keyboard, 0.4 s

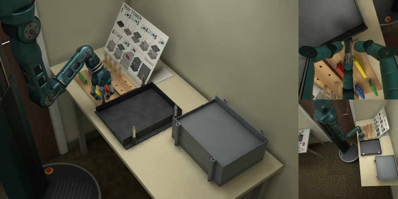R -221 1267 1375, 0 100 0, -92 0 39, 24, tips 0 -20 152, 18 10 152, -18 10 152. Base. Camera 1363, 0 68 73, 100 0 0

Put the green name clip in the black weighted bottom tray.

> a4 r43 w11 q1 l1 z5 thumb 0 -3 0 index 2 0 0 middle -2 1 0
